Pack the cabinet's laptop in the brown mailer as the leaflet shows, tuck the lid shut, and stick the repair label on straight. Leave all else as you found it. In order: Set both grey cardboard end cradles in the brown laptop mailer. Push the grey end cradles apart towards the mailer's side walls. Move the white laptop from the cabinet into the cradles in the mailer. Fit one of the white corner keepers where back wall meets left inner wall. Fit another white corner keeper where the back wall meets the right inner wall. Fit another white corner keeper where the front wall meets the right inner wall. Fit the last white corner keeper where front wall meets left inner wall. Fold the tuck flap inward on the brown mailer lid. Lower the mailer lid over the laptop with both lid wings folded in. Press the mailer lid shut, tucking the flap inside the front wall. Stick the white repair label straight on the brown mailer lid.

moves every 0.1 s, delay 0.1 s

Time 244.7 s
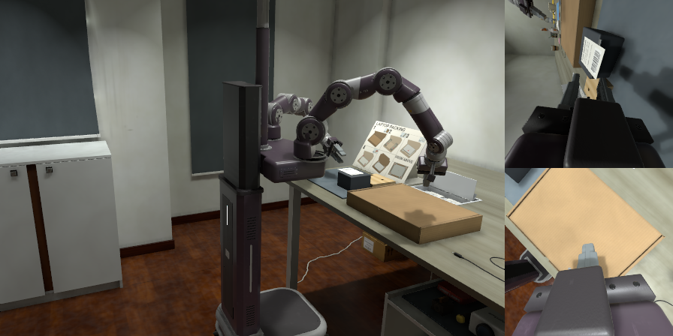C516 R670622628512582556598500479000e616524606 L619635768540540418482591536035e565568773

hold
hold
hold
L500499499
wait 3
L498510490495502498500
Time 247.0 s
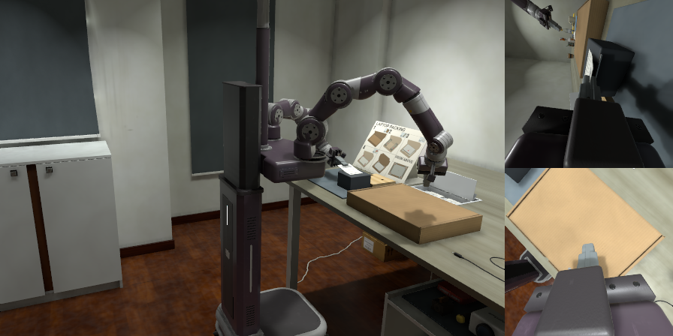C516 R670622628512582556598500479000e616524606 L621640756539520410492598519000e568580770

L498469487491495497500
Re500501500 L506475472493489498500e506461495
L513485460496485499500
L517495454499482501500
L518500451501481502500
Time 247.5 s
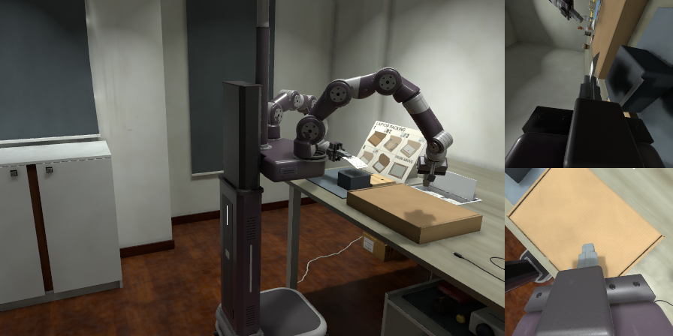C516 R670622628512582556598500479000e616524606 L624628743556508417494600506000e569564768

L518500451501481502500
L518500451501480502500
L518500452501480502500
L518501452501481503500
L517501452500481503500
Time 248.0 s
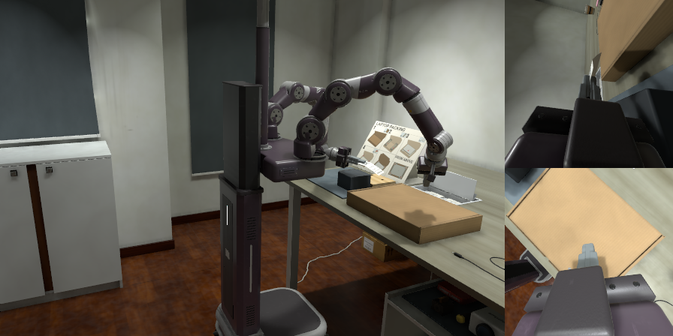C516 R670622628512582556598500479000e616524606 L636628718581513443488599505000e579553750

L517501452500480502500
L516501452501480502500
L516500452501480502500
L515499452501480502500
L515499453501480502500
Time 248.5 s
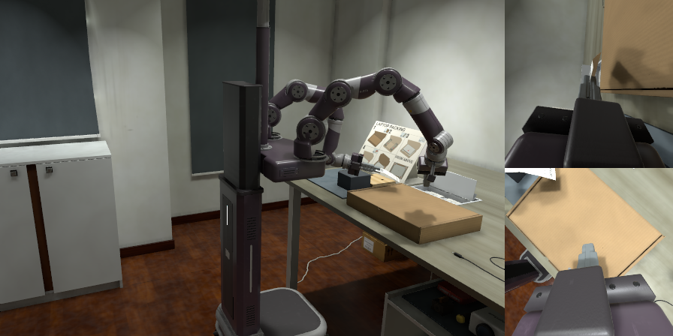C516 R670622628512582556598500479000e616524606 L646629692595518475482598501000e590550712

L515499453501479502500
L514499453500479502500
L513500452500480502500
L513500452500480503500
L512499451500480503500
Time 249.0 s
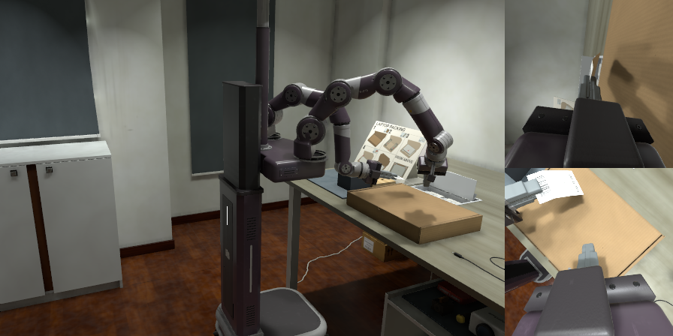C516 R670622628512582556598500479000e616524606 L656629668597520512480598496000e583550674

L512499451500480503500
L511500454500482503500
L505501471500489502500
L499500489
L498499498499500500500
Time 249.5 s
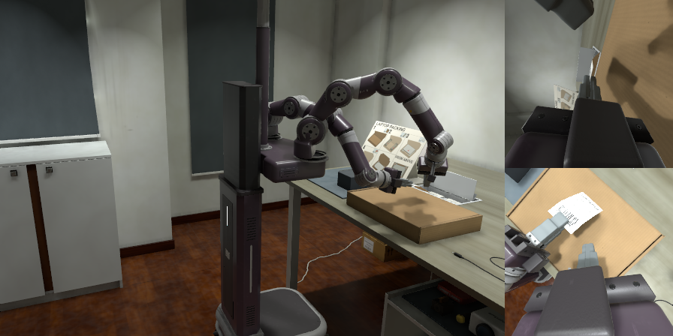C516 R670622628512582556598500479000e616524606 L662629648589524540478597491000e578562656

hold
L499499500
hold
R500500502
R505504513
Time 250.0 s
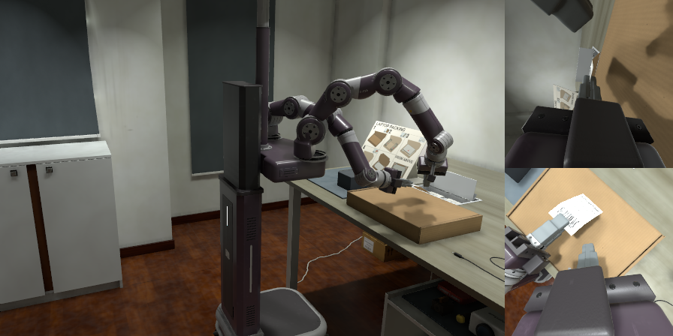C516 R670622628512582556598500479000e616524606 L662629648589524539478597490000e577562655

R510508525 L499500501
R513511530500499500500 L499510501499500503500
R514512530 L498520501497500507500
R513512529 L496522499496500509500
R511512528 L495521499496501510500
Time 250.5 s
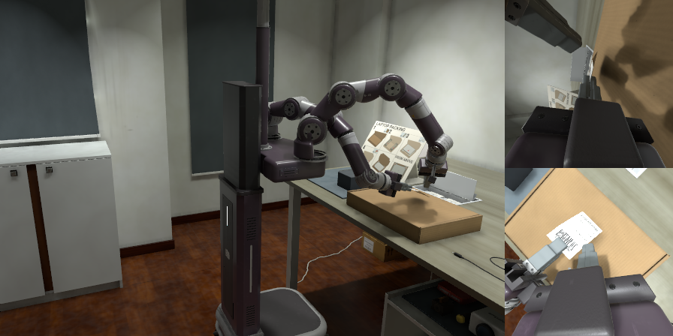C516 R676628642510582556598501481000e621529612 L662635648587531539471595488000e578564656

R507515527500500499500 L494518499496501510500
R502518525 L494516499496500509500
R498521522 L495515499496500508500
R496521519 L495513499497500507500
R495520515 L497507499498500505500
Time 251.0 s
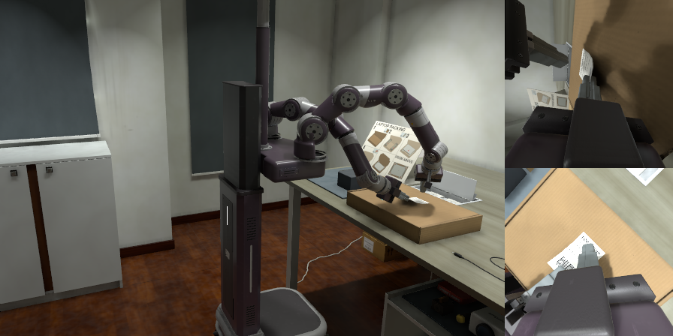C516 R678638655511582556598500481000e626537620 L660645647581548535456588481000e579565656

R496519510
R497516505 L498499500
R498513502
R498507501
R498502501
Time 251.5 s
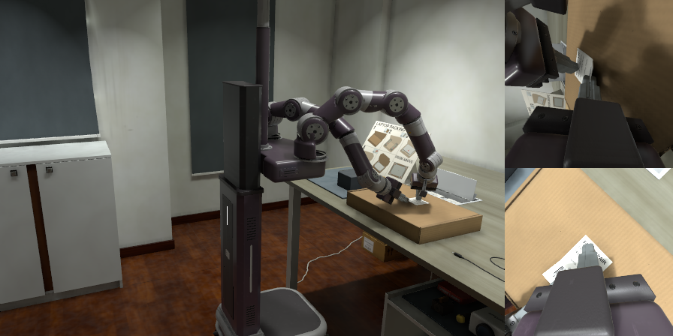C516 R677648659511582556598500481000e628544623 L660647647579550535454586480000e579565656

hold
hold
R497501500 L500497501500500500513
R496502500 L500495501
R494502499
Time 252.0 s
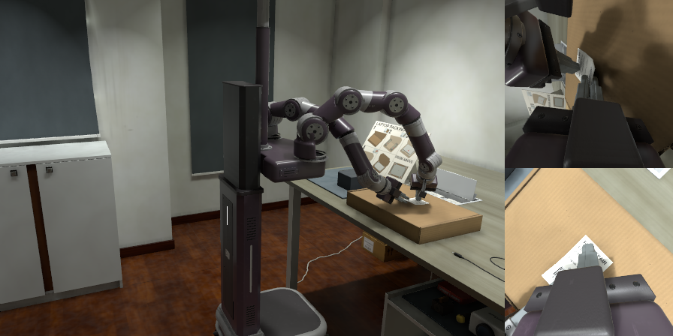C516 R676648659511582556598500481000e628545623 L660646647579550535454586480013e579565656

R492502498 L498497500
R492502498 L491494497498500502500
R492502499 L482489495497500506504
R493502500 L476485499496500507500
R494502500 L473482506495499507510
